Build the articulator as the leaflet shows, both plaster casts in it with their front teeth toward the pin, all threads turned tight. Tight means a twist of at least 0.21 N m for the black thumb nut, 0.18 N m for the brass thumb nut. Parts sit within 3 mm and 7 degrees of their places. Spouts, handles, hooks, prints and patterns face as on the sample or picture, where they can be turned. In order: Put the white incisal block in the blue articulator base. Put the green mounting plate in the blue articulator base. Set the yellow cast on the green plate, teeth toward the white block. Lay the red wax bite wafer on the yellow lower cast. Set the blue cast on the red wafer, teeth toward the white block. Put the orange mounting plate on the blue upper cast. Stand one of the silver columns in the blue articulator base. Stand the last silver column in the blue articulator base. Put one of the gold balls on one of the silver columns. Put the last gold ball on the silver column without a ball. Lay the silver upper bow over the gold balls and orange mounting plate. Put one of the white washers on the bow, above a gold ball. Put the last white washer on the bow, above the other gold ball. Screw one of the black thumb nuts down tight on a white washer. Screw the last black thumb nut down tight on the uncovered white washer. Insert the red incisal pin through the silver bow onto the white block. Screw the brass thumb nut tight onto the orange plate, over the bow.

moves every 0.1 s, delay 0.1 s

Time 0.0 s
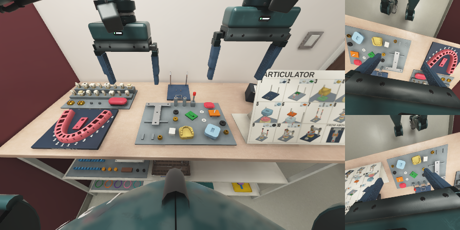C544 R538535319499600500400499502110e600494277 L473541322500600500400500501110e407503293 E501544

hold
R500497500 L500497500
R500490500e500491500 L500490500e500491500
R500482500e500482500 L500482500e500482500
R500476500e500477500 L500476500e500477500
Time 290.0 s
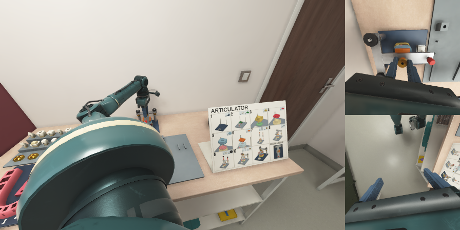C533 R597539240500600501450499587110e593498166 L457602406500600500493500400024e428560338 E560532

L500504500
hold
hold
L500504500
L500505500500501500500
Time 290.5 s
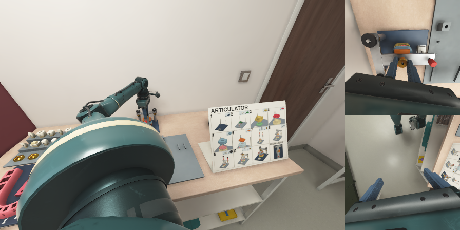C533 R597539240500600501450499587110e593498166 L457603406500600500493500400024e427560338 E560532

L500506500500507500500
L500506500499515500500
L500506500499530500500
L499506500500544500500e497496499
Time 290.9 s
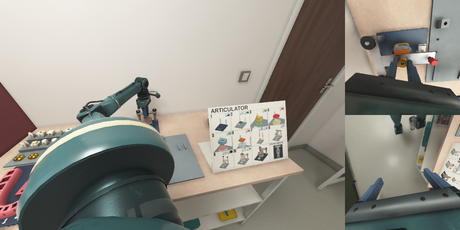C533 R597539241500600501450499587110e593498167 L457604407499600500483500401024e428560339 E560532

L499506500500552500500
L500506500500554500500
L500506500499554500500
L499506500499553500500
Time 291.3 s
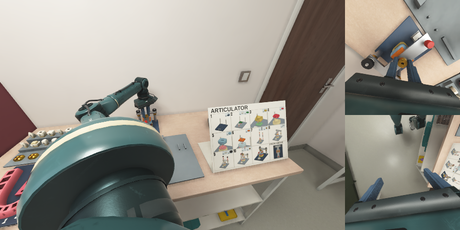C533 R597539241500600501450499587110e593498167 L457604406499600500431500427024e427559338 E560532

L499506500500553500500
L499505500500553500500
L500506500500554500500
L500506501499554500500
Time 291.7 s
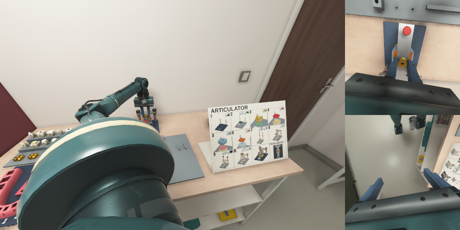C533 R597539241500600501450499587110e593498167 L457604406499600500400499504024e427559338 E560532

L500506500499554500500
L500506500500554500500
L500505500500554500500
L500505500500553500500
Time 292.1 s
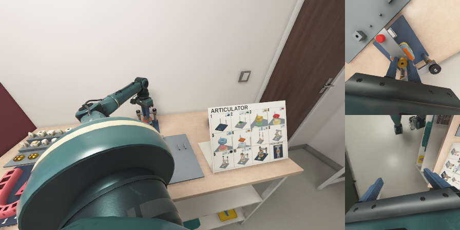C533 R597539241500600501450499587110e593498167 L457604406499600500431499572024e427559338 E560532

L500505500500553500500e498495500
L500506500500554500500e499499500
L499505500499554500500e501503500
L499505500499554500500
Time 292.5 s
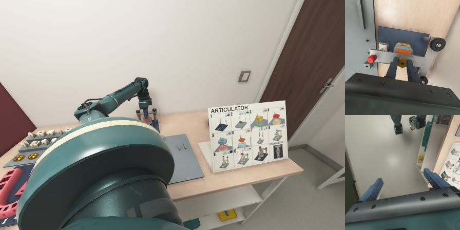C533 R597539241500600501450499587110e593498167 L457604406500600500499500600024e427558338 E560532

L499505500500553500500
L499505500500553500500
L499505500500554500500
L500505500500554501500
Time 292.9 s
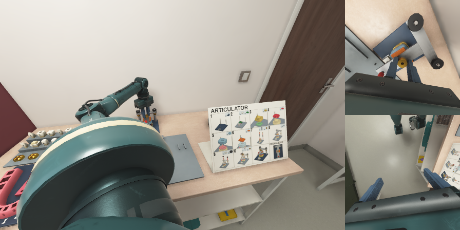C533 R597539241500600501450499587110e593498167 L457604406500600500569500573024e427559338 E560532

L499505500500554500500e498497499
L499505500500549500500e498497499
L499505500500532500500e498498499
hold
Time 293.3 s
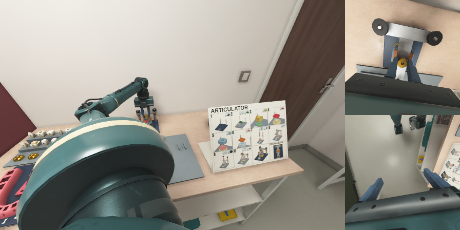C533 R597539240500600501450499587110e593498167 L457604407500600500599500515024e427558338 E560532

hold
hold
L500501501
hold
hold
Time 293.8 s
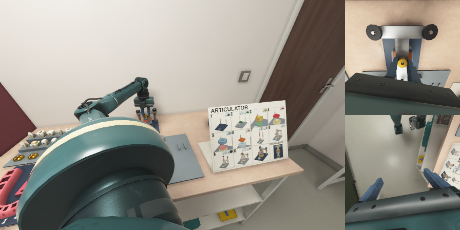C533 R597539240500600501450499587110e593498167 L457604406500600500600500496024e427557338 E560532

hold
L500500500
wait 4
L500500500500500500510
L500500500500500500509
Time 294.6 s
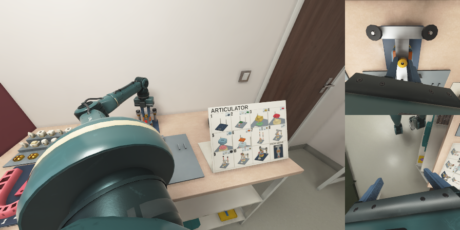C533 R597539240500600501450499587110e593498166 L457604406500600500600500496024e427557338 E560532

hold
hold
L500502500500489500500e501504500
L499504500500468500500
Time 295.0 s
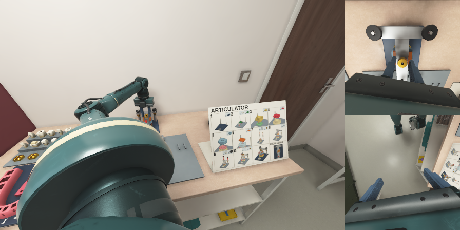C533 R597539240500600501450499587110e593498166 L457604406500600500600500497033e427557338 E560532

L499504499500452500500
L499502499500446500500
L500500500499446500500
L500500500499446500500
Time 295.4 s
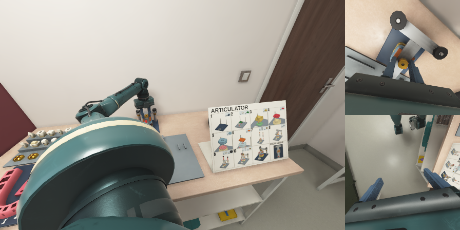C533 R597539240500600501450499587110e593498166 L457605406500600500580500560033e427560338 E560532

L500500500500446500500e500501500
L500500500500446500500
L500499500500445500500
L500499500500445500500
